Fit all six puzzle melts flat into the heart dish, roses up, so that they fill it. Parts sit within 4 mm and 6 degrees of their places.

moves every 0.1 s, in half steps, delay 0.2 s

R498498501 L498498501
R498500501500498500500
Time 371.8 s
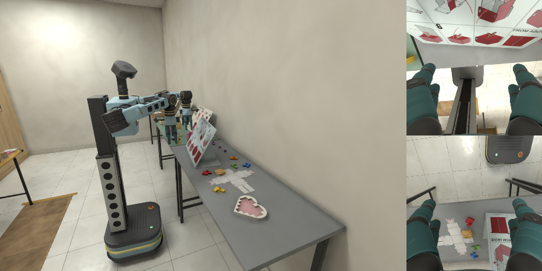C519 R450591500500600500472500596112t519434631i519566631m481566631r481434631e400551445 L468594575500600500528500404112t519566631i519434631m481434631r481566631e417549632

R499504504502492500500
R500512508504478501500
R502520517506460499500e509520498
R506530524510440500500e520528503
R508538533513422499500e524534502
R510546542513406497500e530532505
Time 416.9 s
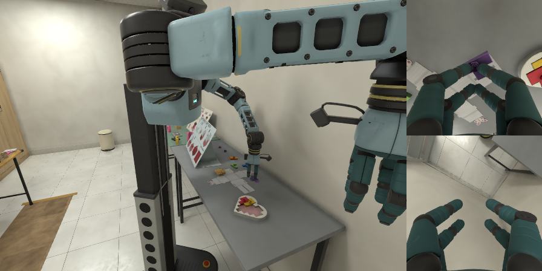C519 R557546304500600500561500579033t519475631i519525631m481525631r481476631e481497317 L562637463499600501475500403009t519513630i519488631m481496630r481506630e548538524

L450500342499488498500
L452502344498490500500
L456506360498492500500
L461512381498494500500
L472524421
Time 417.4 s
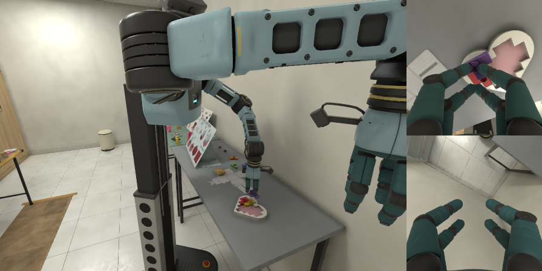C519 R557546304500600500561500579033t519475631i519525631m481525631r481476631e481497317 L553637430500600500482500402009t519513630i519488631m481496630r481506630e549546497

L484530457
L494526484
hold
hold
hold
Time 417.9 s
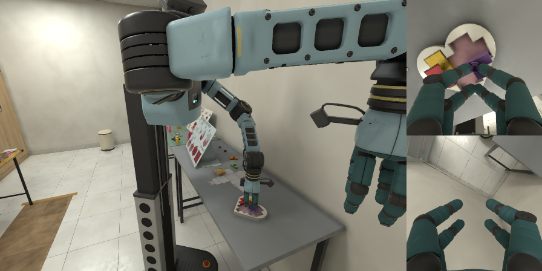C519 R557546304500600500561500579033t519475631i519525631m481525631r481476631e481497317 L549642419500600500484500401009t519513630i519488631m481496630r481506630e545550486

hold
L498500501
L500502502
L501506502500498502500
L501510502
L500512502
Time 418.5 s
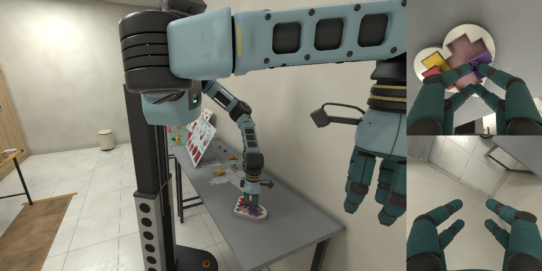C519 R557546304500600500561500579033t519475631i519525631m481525631r481476631e481497317 L550643419500600500484500401009t519513630i519488631m481496630r481506630e545550486

L500512502500500500500
L498512501
L498514501
L498514500499500498500
hold
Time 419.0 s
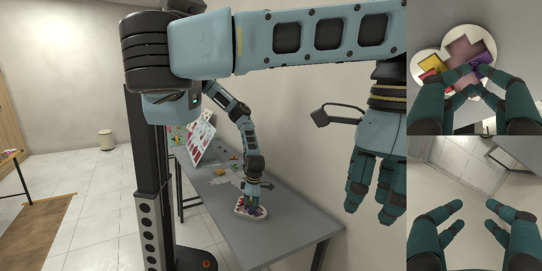C519 R557546304500600500561500579033t519475631i519525631m481525631r481476631e481497317 L550646419499600500485500401009t519513630i519488631m481496630r481506630e544552485

hold
hold
hold
L497500503t500493497i500511495m500510495r500490495
Lt499500500i500499500m500501500r500501500
Lt500502500i500498500m500498500r500502500
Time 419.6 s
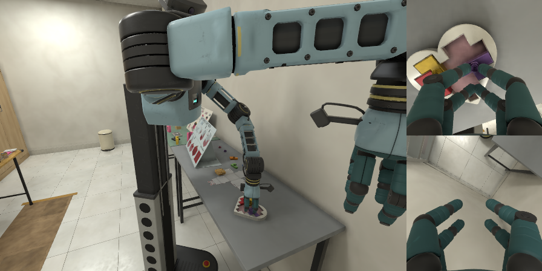C519 R557546304500600500561500579033t519475631i519525631m481525631r481476631e481497317 L550647419500600500485500401010t519513630i519487631m481496630r481507630e543552484

Lt500504500i500496500m500496500r500504500
Lt500511500i500490500m500484500r500513500
L500494502t500513500i500488499m500482500r500515500
L499476506t500507500i500492499
L499458514500496500500t500501500i500496500r500507500
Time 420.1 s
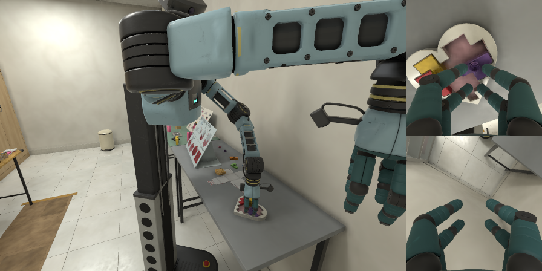C519 R557546304500600500561500579033t519475631i519525631m481525631r481476631e481497317 L550647419500600500485500401029t518524631i519478631m481484631r481518631e543552484

L498452549500488500500i500499500m500496500
L500458586500478500500
L499472623500468500500
L500484644500460500500
L500492652501454502500
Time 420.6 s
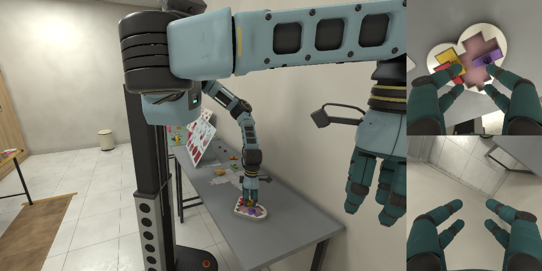C519 R557546304500600500561500579033t519475631i519525631m481525631r481476631e481497317 L550639432501600499497499400034t518525631i519475631m481475631r481524631e548548498

L499498654501450502500
L500500652501448502500
L502500653502446500500
L502500651502444500500
L504500651502442500500
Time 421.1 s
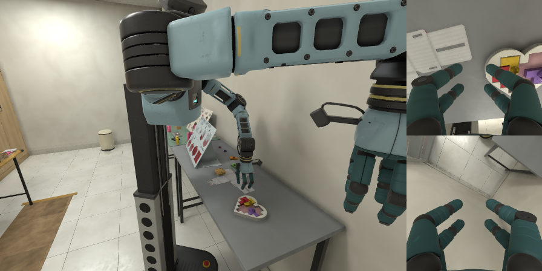C519 R557546304500600500561500579033t519475631i519525631m481525631r481476631e481497317 L550638460500600499529499404034t518525631i519475631m481475631r481524631e544543526

L503500649500442500500
L503500649500442500500e445450590
L505500649500442500500
L507500650502442500500
L506500652502442500500
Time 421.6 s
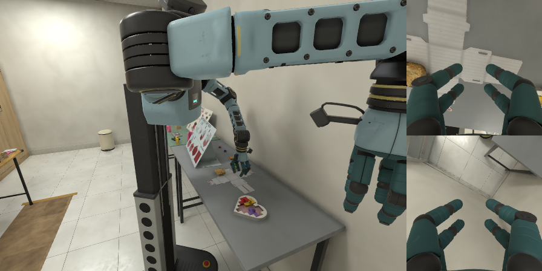C519 R557546305500600500561500579033t519475631i519525631m481525631r481476631e481497317 L551638494500600499568499427034t518525631i519475631m481475631r481524631e532534547

L506498652502444500500
L506498652500446500500
L508500654500448500500
L507502656500450500500
L507502658502452500500
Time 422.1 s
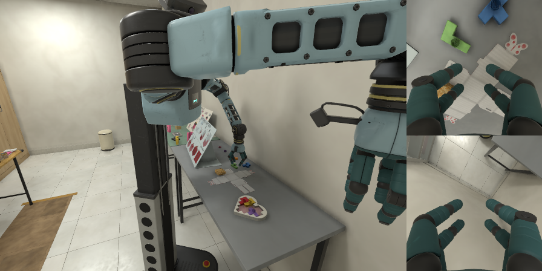C519 R557546305500600500561500579033t519475631i519525631m481525631r481476631e481497317 L552638522500600499590500455034t518525631i519475631m481475631r481524631e520524558

L507508650502456500500
L506516637502464499500
L506528602500472498500
L502534568500482498500
L502528533
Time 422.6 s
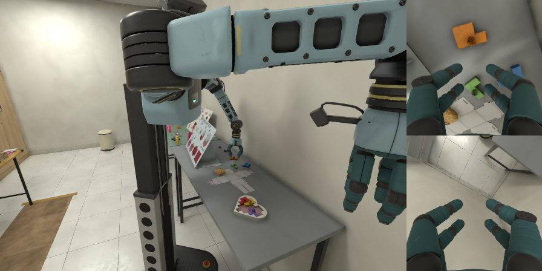C519 R557546305500600500561500579033t519475631i519525631m481525631r481476631e481497317 L554642553500600500599500485034t518525631i519475631m481475631r481524631e516520561

L499516514
hold
hold
hold
hold
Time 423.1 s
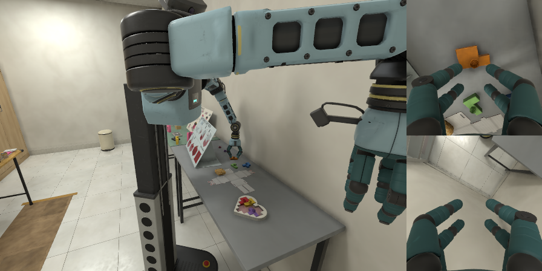C519 R557546305500600500561500579033t519475631i519525631m481525631r481476631e481497317 L554645556500600500599500488034t518525631i519475631m481475631r481524631e517523560

hold
L499500498
hold
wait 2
L498510501t500496500i500504500m500504500r500496500
L498520501
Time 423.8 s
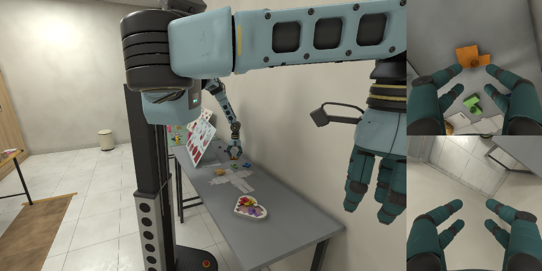C519 R557546305500600500561500579033t519475631i519525631m481525631r481476631e481497317 L554645555500600500599500488034t518525631i519475631m481475631r481524631e517523560

L498524501t500496500i500504500m500504500r500496500
L500520502t500496500i500504500m500504500r500496500
Lt500496500i500504500m500504500r500496500
Lt500496500i500504500m500504500r500496500
Lt500496500i500504500m500504500r500496500
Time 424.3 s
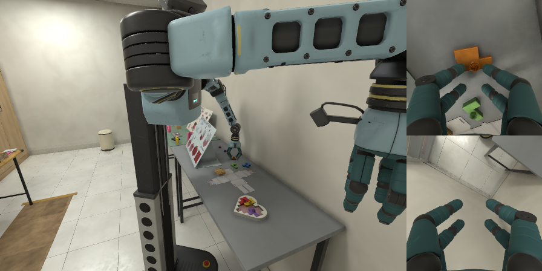C519 R557546305500600500561500579033t519475631i519525631m481525631r481476631e481497317 L554649556500600500599500488022t518519631i519480631m481481631r481519631e518526559

Lt500496500i500504500m500504500r500496500
Lt500496500i500504500m500504500r500496500
L498500500t500496500i500504500m500504500r500496500
Lt500501500i500504500m500504500r500496500
Li500499500m500504500r500496500
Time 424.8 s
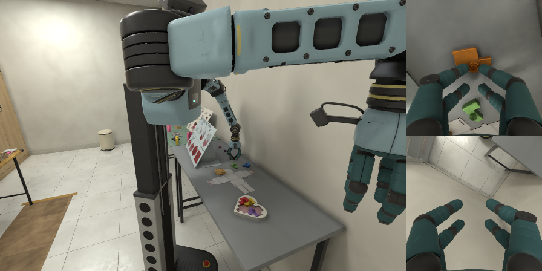C519 R557546305500600500561500579033t519475631i519525631m481525631r481476631e481497317 L554649556500600500599500488013t518513631i519485631m481486631r481513631e518526559

Li500499500m500499500r500496500
Lr500496500
Lr500496500
Li500501500m500501500r500499500
Lt500495498i500509497m500510497r500493497
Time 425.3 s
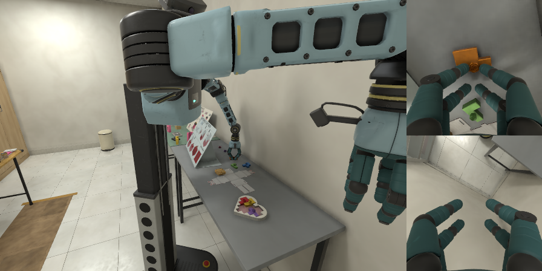C519 R557546305500600500561500579033t519475631i519525631m481525631r481476631e481497317 L554649556500600500599500488014t518515631i519485631m481487631r481507631e518526559

Lt500490496i500517493m500517493r500486492
Lt500487495i500520491m500519491r500483490
hold
L499486498t500487495
L498464493500502500500t500488495
L497444470500508500500
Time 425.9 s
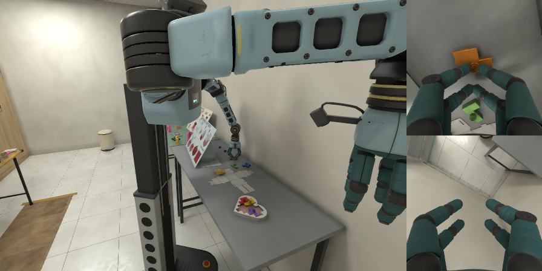C519 R557546305500600500561500579033t519475631i519525631m481525631r481476631e481497317 L554649556500600500599500488009t518513630i519488630m481493629r481504629e518526559

L497436436500516500500
L496444398500524500500
L497462368500530500500
L497480351500534500500
L499492345500538500500e543530475
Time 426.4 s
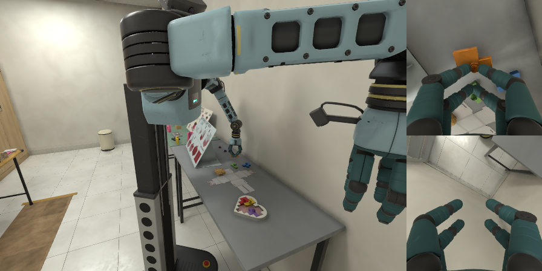C519 R557546305500600500561500579033t519475631i519525631m481525631r481476631e481497317 L554639545500600500598500478009t518513630i519488630m481493629r481504629e515520561

L497496345500540500500
L496498347500542500500
L494498348498544500500
L494498348498544501500
L496498349498546501500
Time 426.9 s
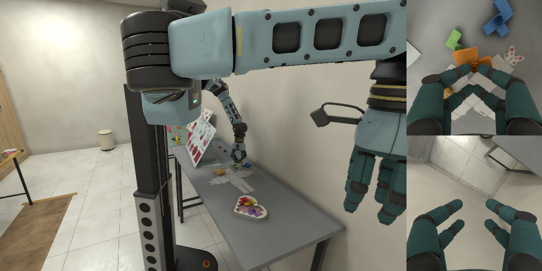C519 R557546305500600500561500579033t519475631i519525631m481525631r481476631e481497317 L554637513500600501588500453009t518513630i519488630m481493629r481504629e525527555

L498498349498546500500
L497500351498546500500e564548413
L497500353498546500500e563544402
L495498353498546500500
L497498353498544500500
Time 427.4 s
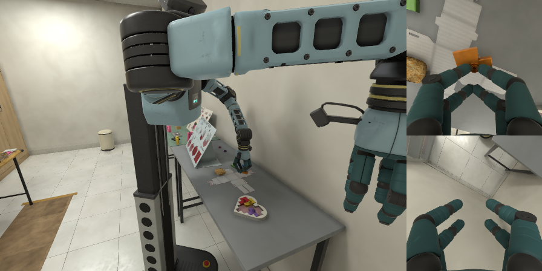C519 R557546305500600500561500579033t519475631i519525631m481525631r481476631e481497317 L554637482500600500568500427009t518513630i519488630m481493629r481504629e538538539

L497498351498544500500
L499498352499542498500
L500498350499540498500
L500498350500538498500
L499502354500534500500
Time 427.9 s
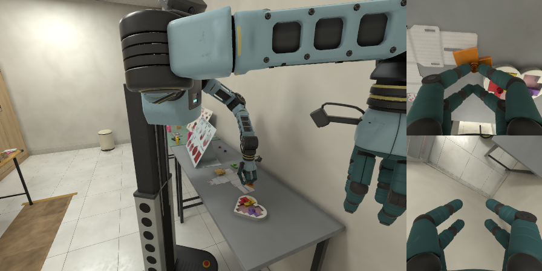C519 R557546304500600500561500579033t519475631i519525631m481525631r481476631e481497317 L554637451500600500542500409009t518513630i519488630m481493629r481504629e547546515

L498506364498530500500
L498512388498522500500
L501520422498516500500
L500522457
L500516484499504498500
